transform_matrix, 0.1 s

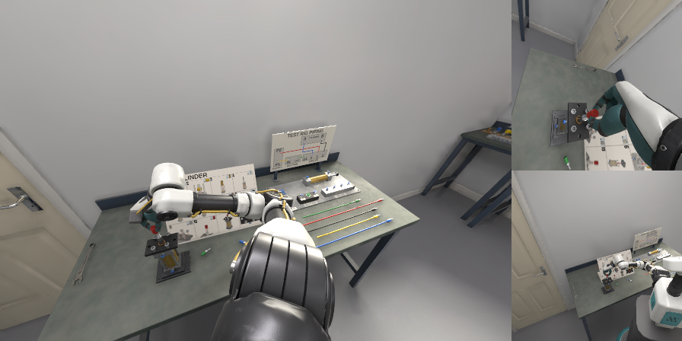R 418 -331 1105, 1 1 -100, 100 7 1, 5, tips 15 32 124, 16 59 125, 7 45 63, -10 43 56, -22 42 51. Base. Head -74 35. Camera 15 -90 1564, 22 -79 -57, -96 -27 0
matrix: -0.071 0.997 0.006 0.418 0.997 0.071 0.010 -0.331 0.010 0.006 -1.000 1.105; gripper: 0.005; thumb: 0.015 0.032 0.124; index: 0.016 0.059 0.125; middle: 0.007 0.045 0.063; ring: -0.010 0.043 0.056; little: -0.022 0.042 0.051
base: 0.000 0.000 0.000
head: -1.300 0.608

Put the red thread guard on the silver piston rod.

matrix: -0.071 0.997 0.011 0.418 0.997 0.070 0.013 -0.332 0.012 0.012 -1.000 1.096; gripper: 0.000; thumb: 0.016 0.044 0.120; index: 0.018 0.048 0.121; ring: -0.010 0.044 0.055; little: -0.021 0.042 0.051
head: -1.299 0.608
